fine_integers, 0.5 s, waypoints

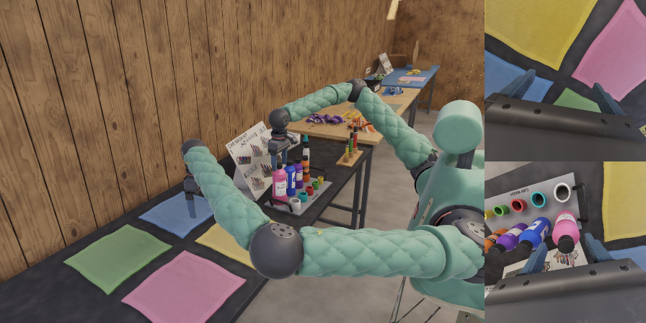R 684 -207 197, 0 0 -100, 32 95 0, 73. L 888 175 184, 0 0 -100, 0 100 0, 110. Base. Camera 401 1067 774, 31 -87 -39, -95 -32 -5
68390,-20700,19657,-5021,-30992,48,7254,88758,17549,18353,7,-31393,-28,11000,0,0,0

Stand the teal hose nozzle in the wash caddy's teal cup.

66970,-28569,24831,-5059,-31171,53,7254,88753,17525,18357,8,-31401,-18,11000,5,8,1
